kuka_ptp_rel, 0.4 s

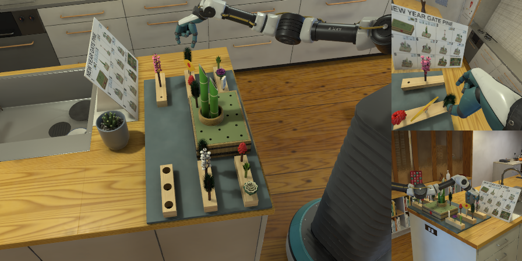R joints 46 64 44 41 -67 24, 410 -804 210, 23 13 -97, 48 -88 -1, 34, tips 15 13 124, 15 81 125, 6 44 74, -10 40 66, -21 39 60. Torso joints 448. Base. Camera 994 333 1054, -31 -60 -74, -85 52 -6

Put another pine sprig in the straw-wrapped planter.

PTP_REL {A1 0.59, A2 -0.31, A3 -1.09, A4 -0.69, A5 0.61, A6 -0.12}
GRIP(34.1)
